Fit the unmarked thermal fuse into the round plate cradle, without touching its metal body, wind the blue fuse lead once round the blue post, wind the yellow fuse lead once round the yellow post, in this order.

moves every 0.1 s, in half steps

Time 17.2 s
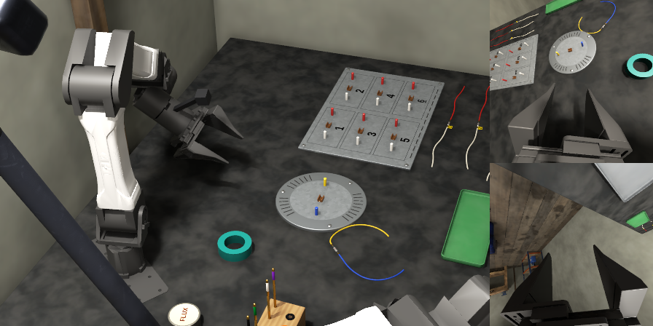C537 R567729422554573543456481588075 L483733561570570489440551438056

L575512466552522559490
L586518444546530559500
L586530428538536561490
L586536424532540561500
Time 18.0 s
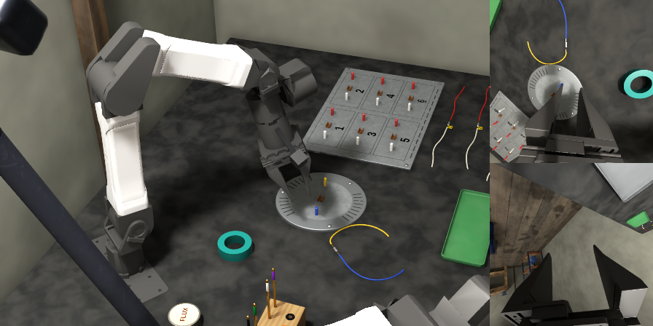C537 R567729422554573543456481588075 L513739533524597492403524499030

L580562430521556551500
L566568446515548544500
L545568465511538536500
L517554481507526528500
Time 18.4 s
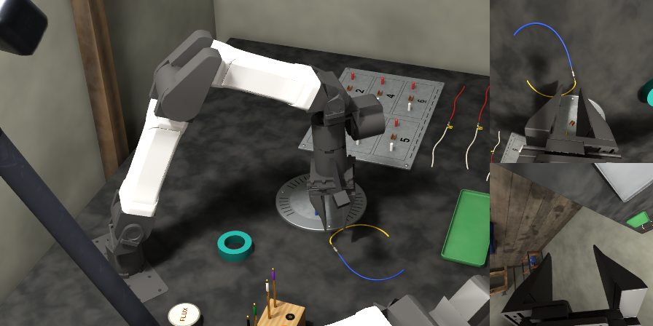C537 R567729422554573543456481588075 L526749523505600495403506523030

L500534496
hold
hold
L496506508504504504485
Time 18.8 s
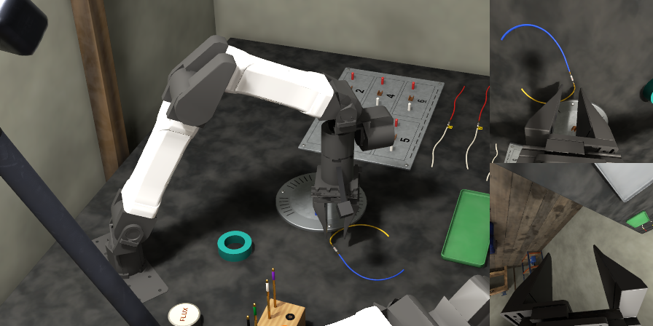C537 R567729422554573543456481588075 L526751523499600496404501526030

L493524522504508502500
L487542538506510500500
L485550538
L483554534504508502500
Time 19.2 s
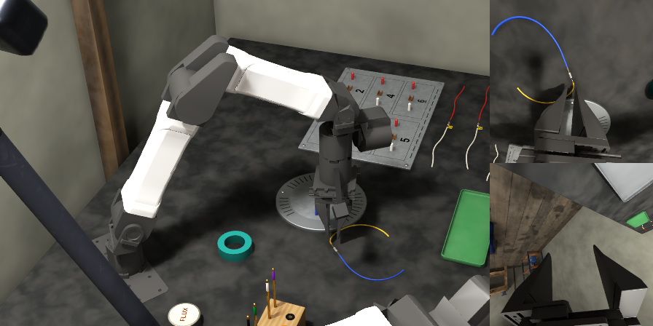C537 R567729422554573543456481588075 L524754526500600497404501529015

L491544522
L498536512
L498532506502504502500
L494532504
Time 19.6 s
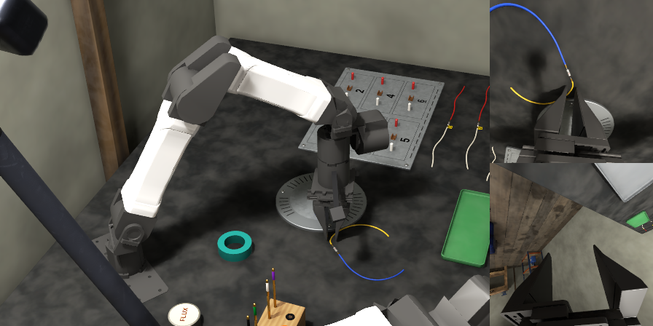C537 R567729422554573543456481588075 L524757528501600498405501530015

L490530502500502506500
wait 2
L492500500500508502500
L492480502498512500500
L478490511494510506500
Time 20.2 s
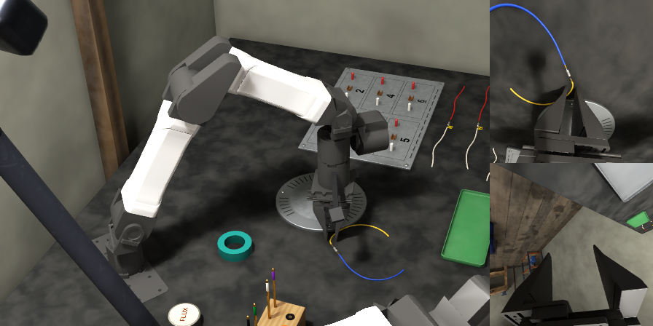C537 R567729422554573543456481588075 L524757528501600498405501532015

L465504519488508510500
L473512523
L487518520492502502500
L492524508494502502500
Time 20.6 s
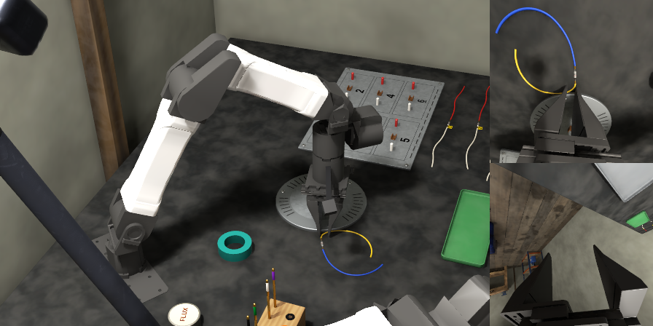C537 R567729422554573543456481588075 L521757531499600494406501533015

L494528500
L492528500
hold
hold
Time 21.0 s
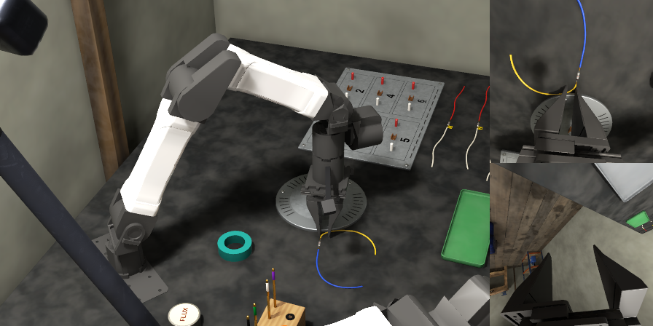C537 R567729422554573543456481588075 L521757531499600494406501533015

hold
L492526502
hold
L492522502
L496498504500500502500
L502476502502500498500
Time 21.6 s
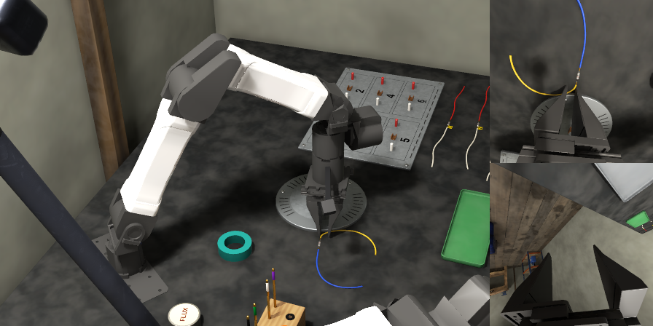C537 R567729422554573543456481588075 L521757531499600493406501533015

L506482498502498500500
L510494492502498502500
L512504492504498502500
L510516496
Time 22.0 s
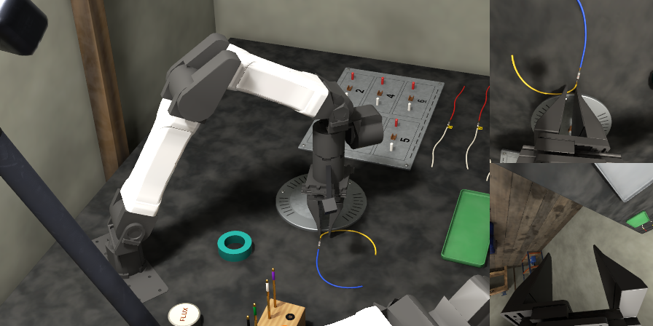C537 R567729422554573543456481588075 L522756530499600494406501533015

L504526496
L500530500502500504500
hold
hold
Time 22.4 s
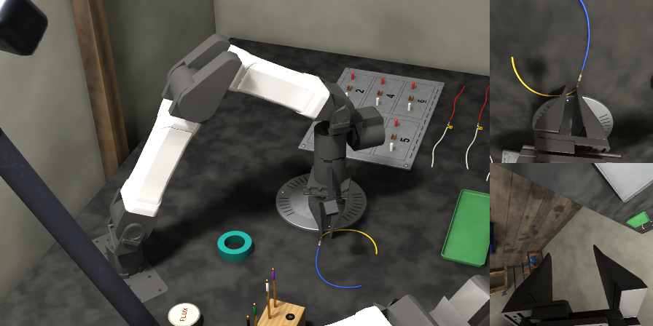C537 R567729422554573543456481588075 L522757529499600494406501533015

hold
hold
L512500514510502498500
L527478527520506489500
L527476531534518483500
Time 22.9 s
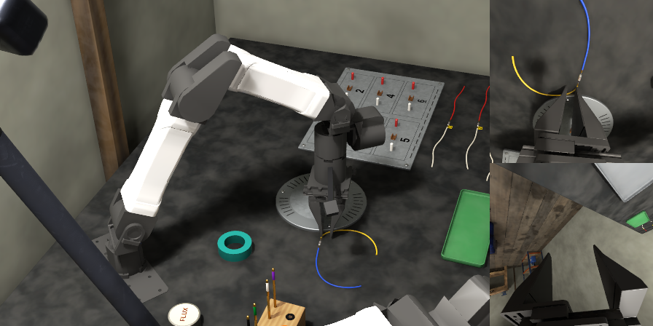C537 R567729422554573543456481588075 L523756530499600496406501534015

L523478531547532477497
L517478526557540474500
L513476524561544472500
L504478512555542476500
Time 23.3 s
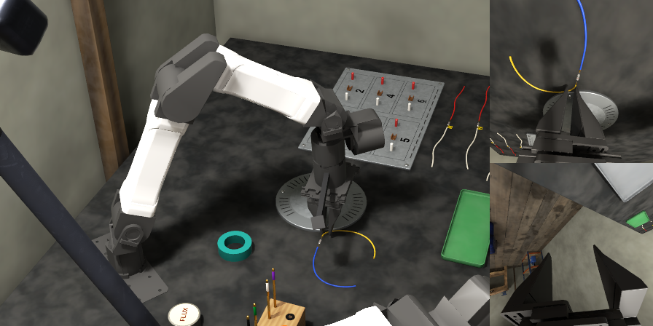C537 R567729422554573543456481588075 L523755531509598516413499550012

L498482500548536483500
L496488498534526489500
hold
hold
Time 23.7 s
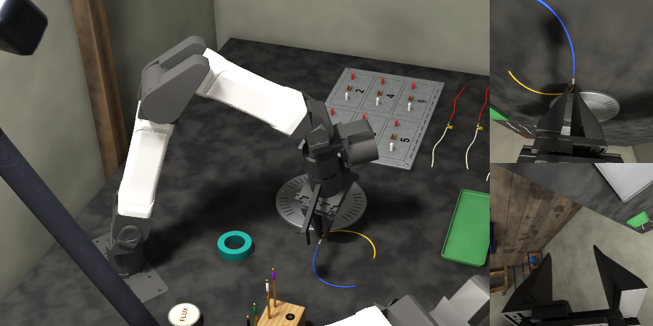C537 R567729422554573543456481588075 L521754529515595528420495560012

hold
L504488508508504494500
hold
hold
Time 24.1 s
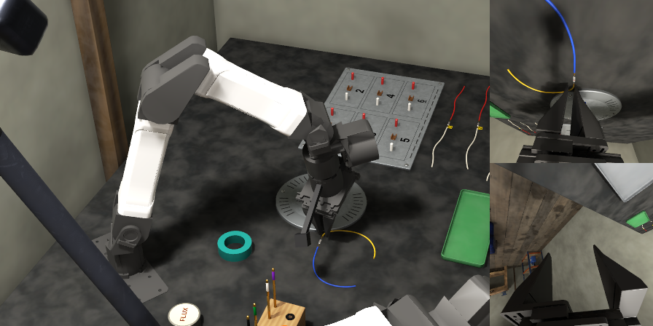C537 R567729422554573543456481588075 L522754530516594530420494560012

L492488488492492502504
L485484474480482509508
L481478459470474511500
L484472446464470511500
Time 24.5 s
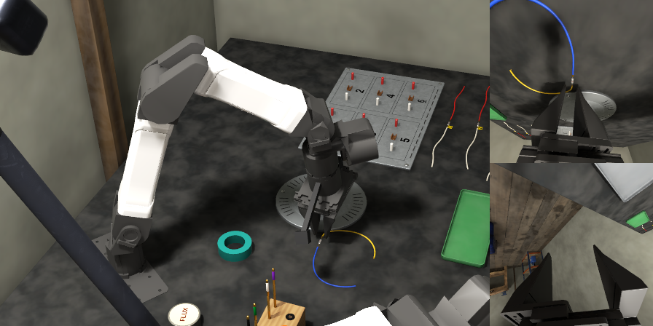C537 R567729422554573543456481588075 L521753528513596525417496556020

L474490443466472513500
L462514445471474519500
L467528459476480517500
L481534475482484513500
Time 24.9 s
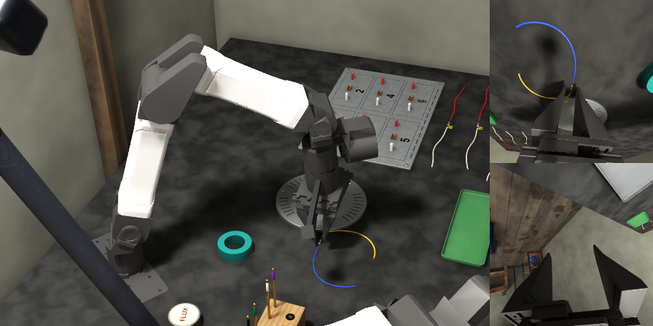C537 R567729422554573543456481588075 L519752522507599514412499548020

L488540486
L492540492
L494536496
L496532498496494502500
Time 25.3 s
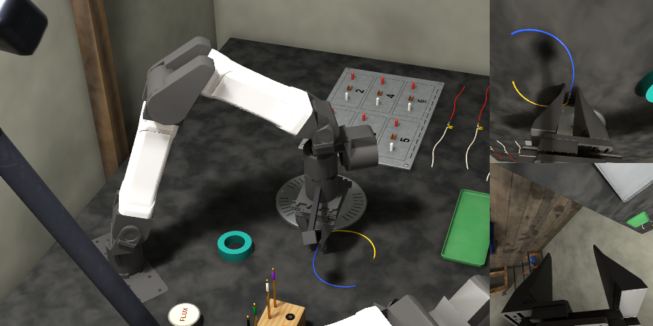C537 R567729422554573543456481588075 L518755521504599512411498546020

L496530500498494502500
L494528500498496504500
L494526500498496504500
hold
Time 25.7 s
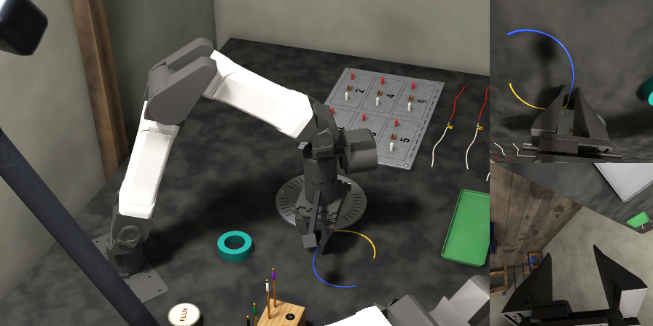C537 R567729422554573543456481588075 L518757520504599511411498546020

hold
L494520500
L494518500498496502495
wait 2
L496518498498496502495
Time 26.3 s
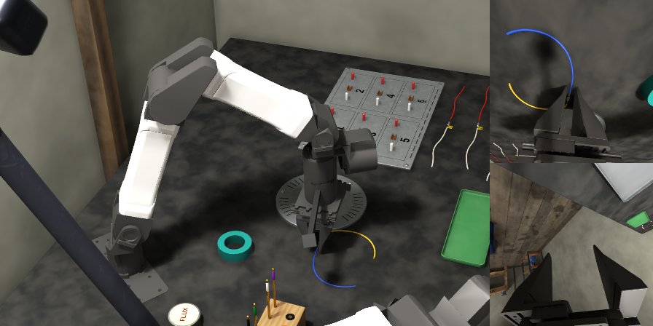C537 R567729422554573543456481588075 L517757521504599511411498545015

hold
L496518498498498502497
hold
L496518498498498502497
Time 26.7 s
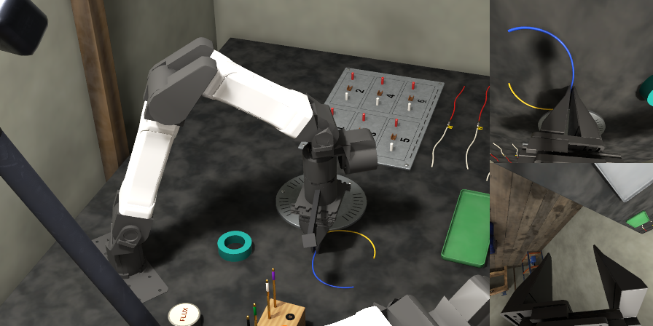C537 R567729422554573543456481588075 L517757521504599511411498545005

hold
hold
L496514498
L490486498
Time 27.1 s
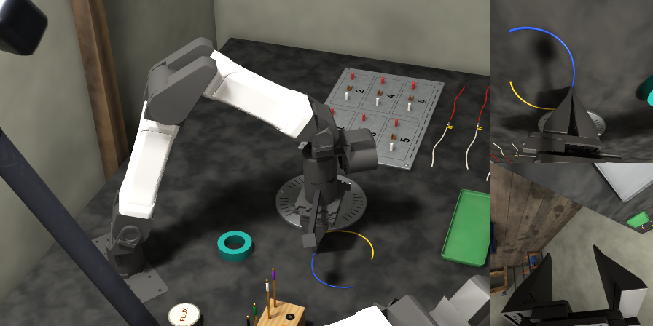C537 R567729422554573543456481588075 L517757521504599511411498545000

L482456499498502504500
L474430503496508508500
L472404507496514508500
L491382526498520500500
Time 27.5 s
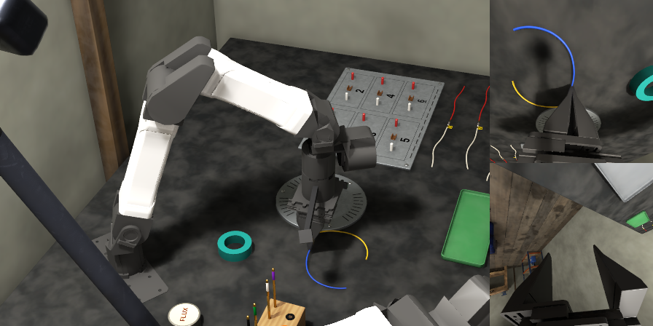C537 R567729422554573543456481588075 L515753521500599511412495547000

L505376548498520494500
L516400578500518494500
L523430603500516494500
L528474623502512494500
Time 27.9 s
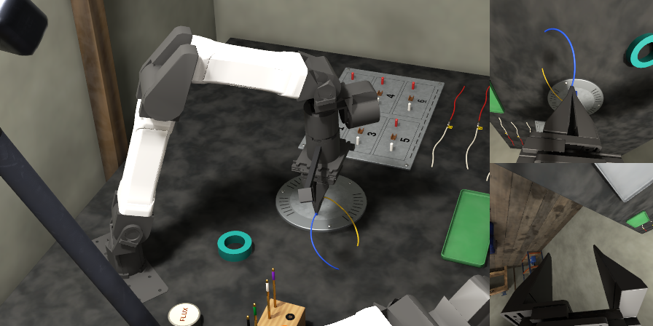C537 R567729422554573543456481588075 L519737530507599512415500552000

L528518629502510494500
L511566608498508502500
L494590578496508508500
L489588546494508508500
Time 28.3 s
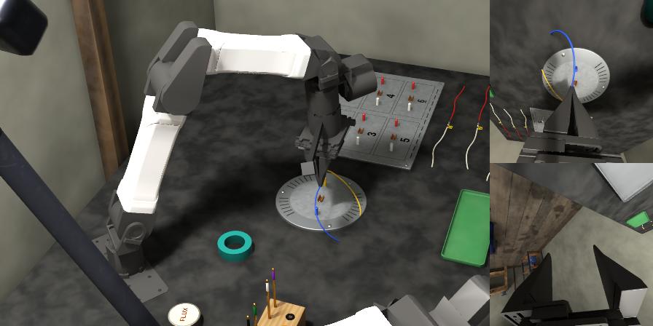C537 R567729422554573543456481588075 L521740548508599513415500552000

L485582520494508508500
L488568504
L496552498
L500542496496504500500
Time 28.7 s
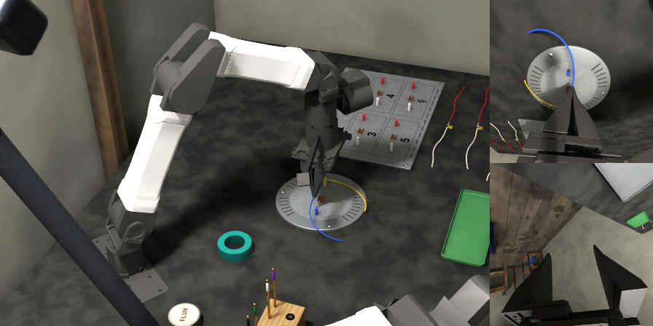C537 R567729422554573543456481588075 L518749550504599511416497554000

L500536496496502502500
L498532496
hold
hold
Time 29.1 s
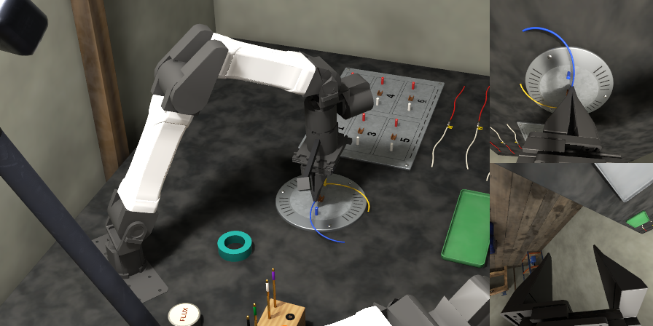C537 R567729422554573543456481588075 L519751550504599511416498554000

L496520496
hold
hold
L500518496492498504500
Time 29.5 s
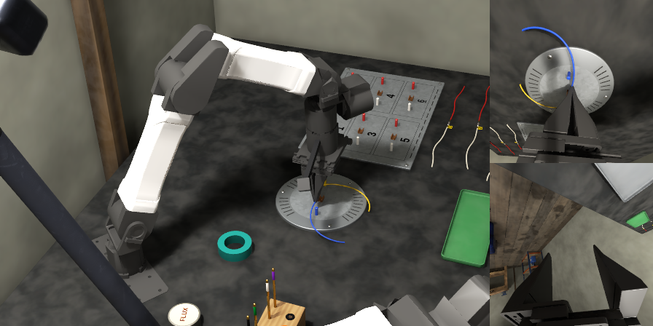C537 R567729422554573543456481588075 L519752550504599511416498554000

L504518496488494504500
L504526496
L504532498
L502530500
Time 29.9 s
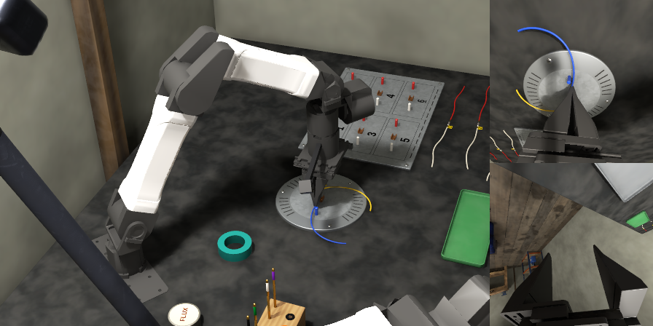C537 R567729422554573543456481588075 L519754549502600508415498553000

L500526500496496502500
L500524500496496502500
hold
hold
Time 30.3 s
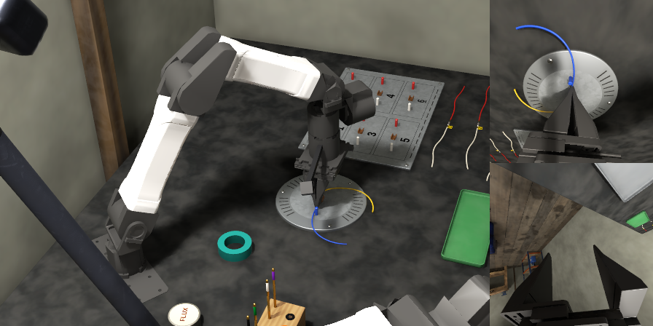C537 R567729422554573543456481588075 L519755550503600507415498553000

hold
hold
hold
hold
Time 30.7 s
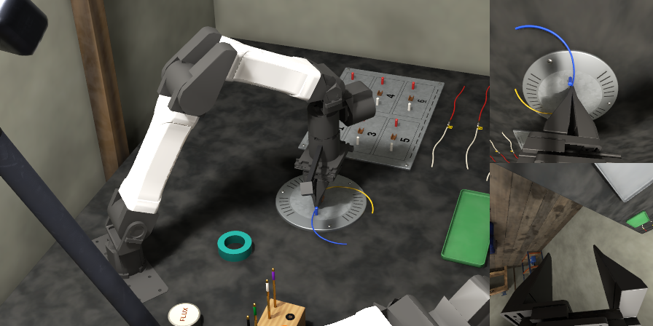C537 R567729422554573543456481588075 L519755550503600507415498553000

L496518498496496502520
hold
hold
hold
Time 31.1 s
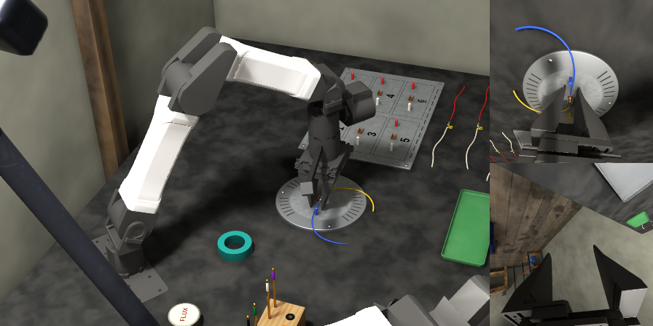C537 R567729422554573543456481588075 L519755550503600507415498553020

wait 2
L494490498
L490466498498500502500
L482448503498514504500
L478436509502534508500
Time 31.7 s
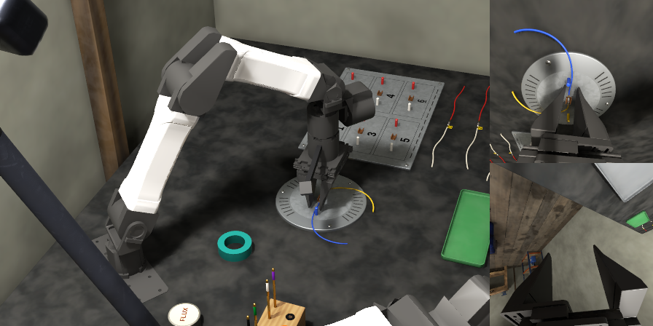C537 R567729422554573543456481588075 L518754549501600506416497553020

L486440512506568514500
L492450510509600522500
L500460498511624530500
L505472480509638536500
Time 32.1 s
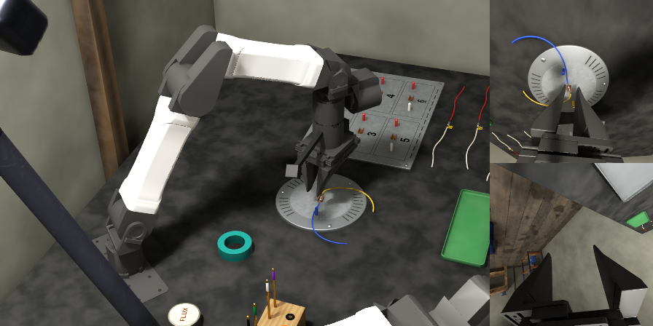C537 R567729422554573543456481588075 L519746550500599511437492577020

L503488464507644542500
L499492460505644544500
L499494460503644546500
L505496462503642546500
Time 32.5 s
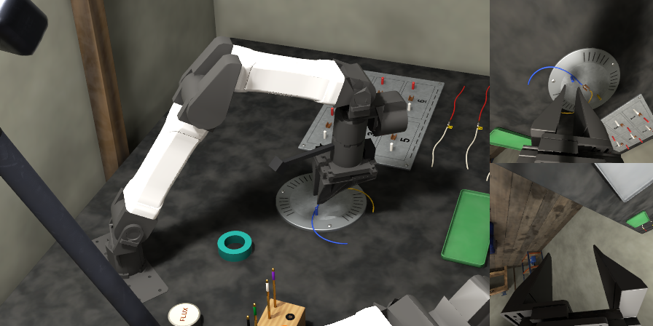C537 R567729422554573543456481588075 L521744542493598517499483599020

L503508460499644548500
L499522460498644554500
L497532460496636554500
L493542462497622552500
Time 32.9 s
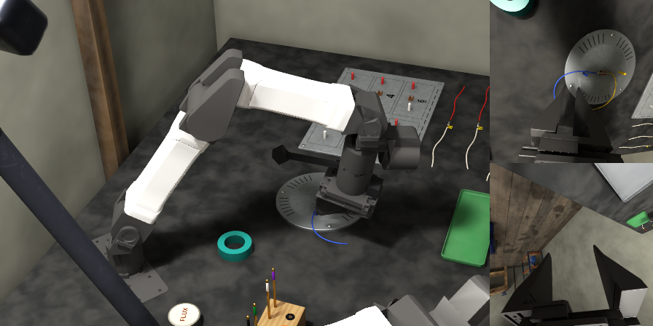C537 R567729422554573543456481588075 L522744534488597523561489579020

L493546472499598544500
L496542484499572532500
L500532496501546520500
hold
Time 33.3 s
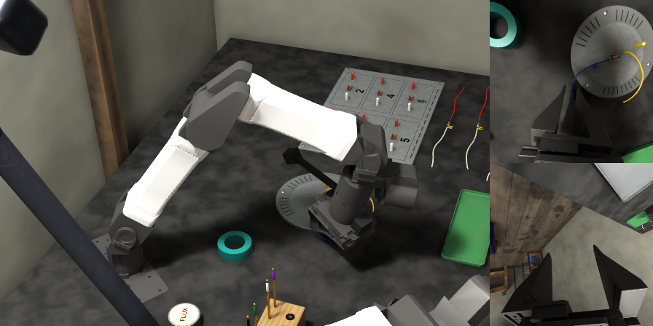C537 R567729422554573543456481588075 L521749529481594528587503549020

hold
L502516506502510506500
hold
L498518504502506506495
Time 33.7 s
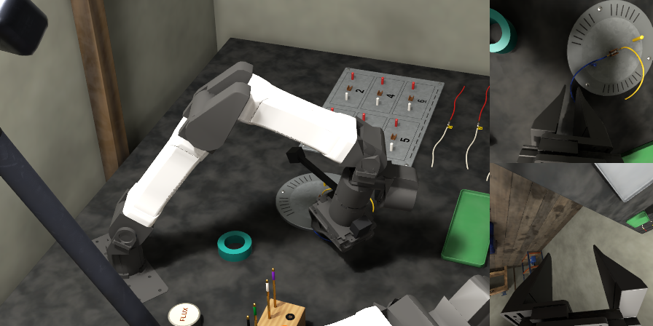C537 R567729422554573543456481588075 L522749530482594528589504544020

L500530504498504504500
L500546504496502502500
L498554502
L496556500
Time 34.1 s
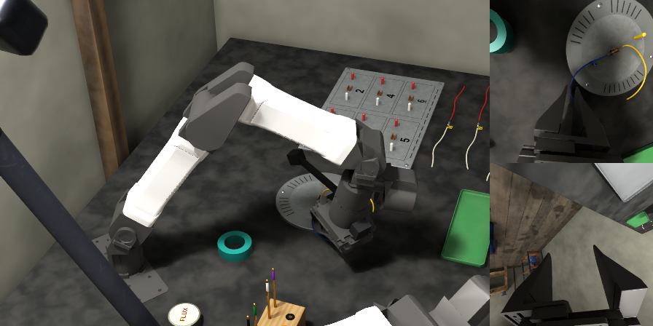C537 R567729422554573543456481588075 L522751530483594528590503544015

L496550500496500504500
L496542502496500504497
L498532502496500504497
L496526502
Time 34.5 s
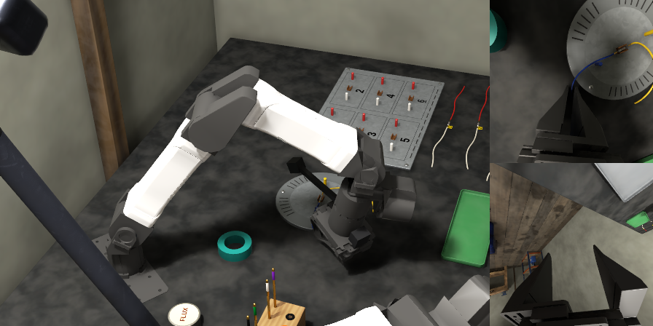C537 R567729422554573543456481588075 L522755530483595528590504544012

hold
hold
L494520502498500506497
L494520502498500506497
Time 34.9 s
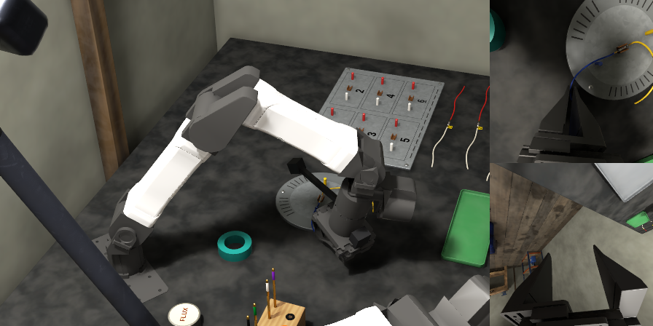C537 R567729422554573543456481588075 L522756530483595527590504544008

L492520502498500506497
hold
L494518502498500506497
hold
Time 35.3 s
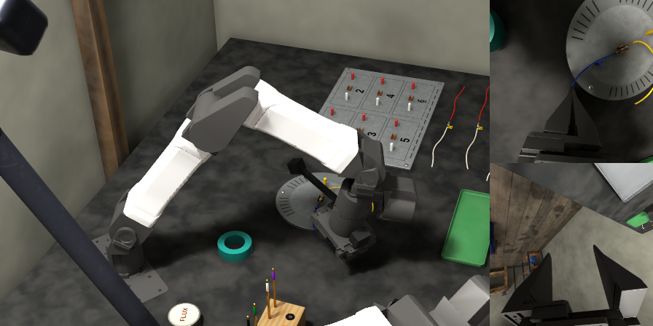C537 R567729422554573543456481588075 L522756530483595527590504544000

hold
hold
hold
hold
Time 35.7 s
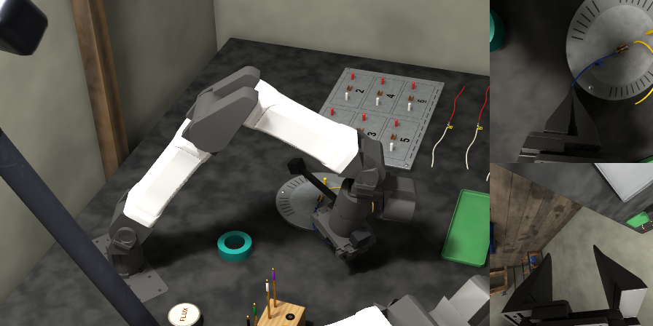C537 R567729422554573543456481588075 L522756530483595527590504544000

hold
L508504494482504491500
L518490487467504479500
L514486486459500471500
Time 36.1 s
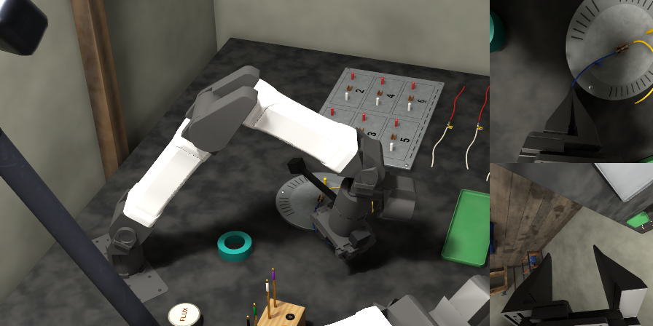C537 R567729422554573543456481588075 L522756530484595525590504543000

L510480488457492467500
L512474492463476469500
L514474496473460475500
L508490498482442489500
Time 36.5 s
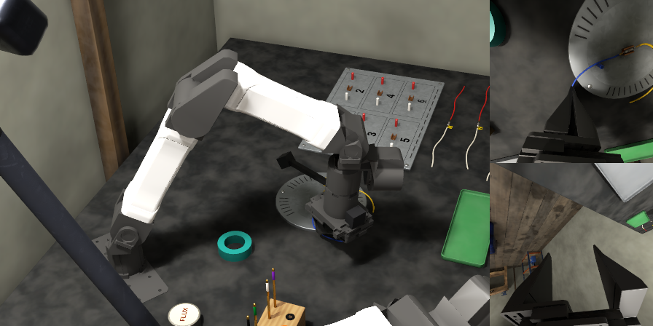C537 R567729422554573543456481588075 L522753530494599508587501550000

L504504500488426500500
L522508505492414502500
L536518515494404504500
L543522527494396500500
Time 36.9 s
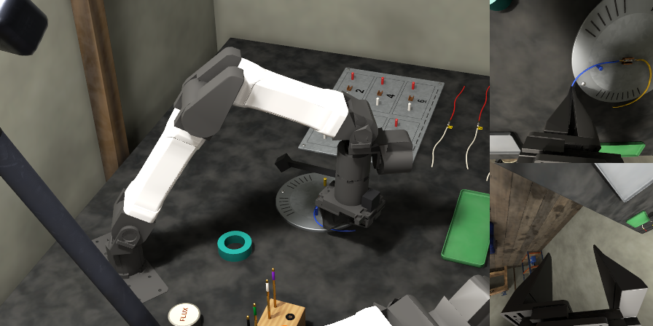C537 R567729422554573543456481588075 L526753532496600502566501575000

L547516535496390494500
L547506547498382484500
L546498555497378478500
L528490559501372476500
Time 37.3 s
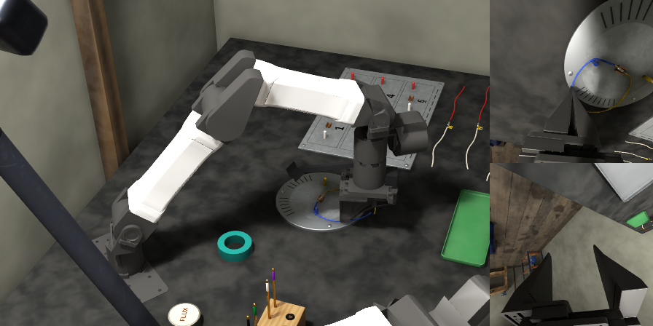C537 R567729422554573543456481588075 L533753539502600501522499597000

L514484560505370476500
L500484556507368478500
L489484550509370480500
L479478547509376482500
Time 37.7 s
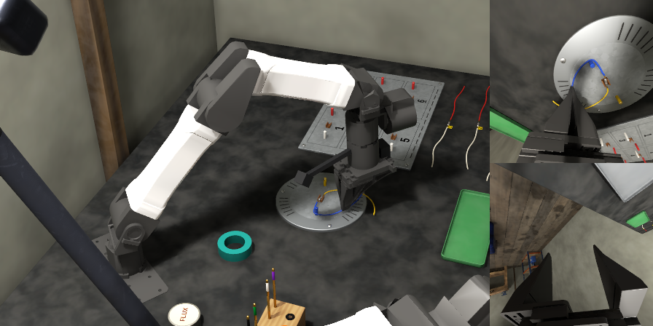C537 R567729422554573543456481588075 L532754547507600505466497594000

L477476545510384484500
L479476539508404488500
L483480532506424490500
L489484522
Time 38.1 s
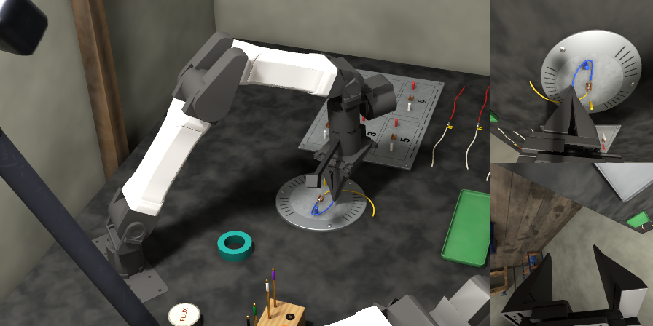C537 R567729422554573543456481588075 L528752553507599511427497568000

L494486514504468494500
hold
hold
L498484512508458494500
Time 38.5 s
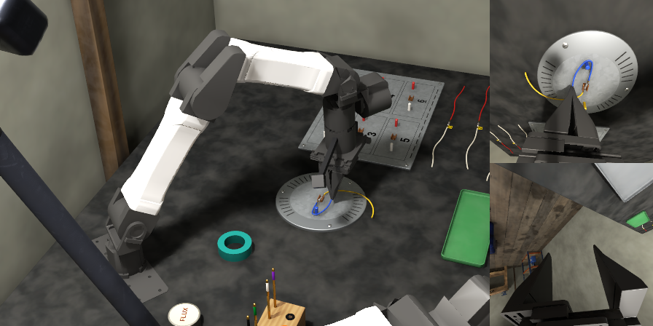C537 R567729422554573543456481588075 L527752553506599511420498559000

L493482518510426492500
L481482523510398490500
L469482527510380490500
L463482523508370490500
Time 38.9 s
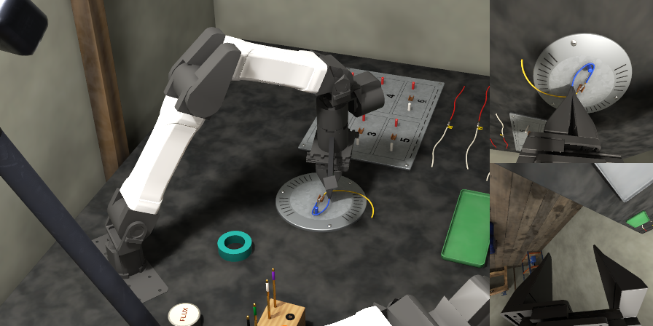C537 R567729422554573543456481588075 L524752554502599514405498530000

L460486517508366490500
L458488505506366494500
L454492495504366496500
L460490483500370494500
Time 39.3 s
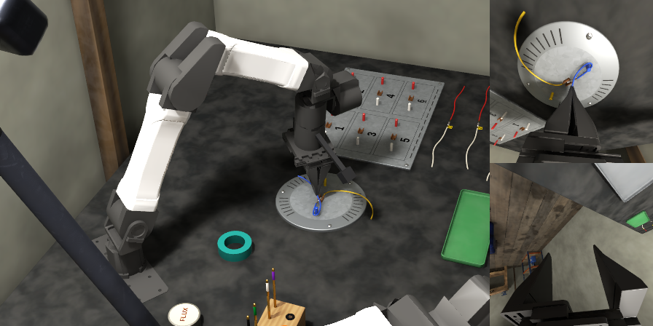C537 R567729422554573543456481588075 L518752555495599515404499473000

L465490471498380492500
L481488467496400486500
L495488466493426478500
L493494466491452476500
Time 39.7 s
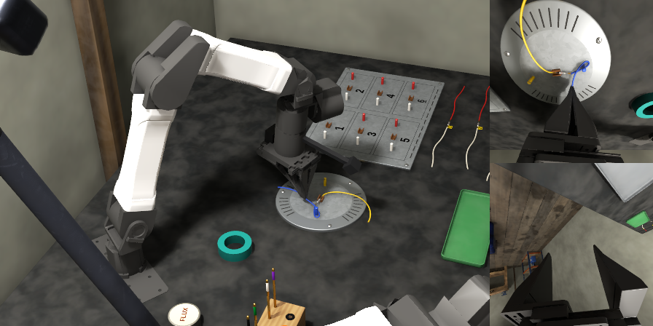C537 R567729422554573543456481588075 L513752551492599510426501432000

L487498466489476476500
L487500470
L491500476492496484500
L498498486
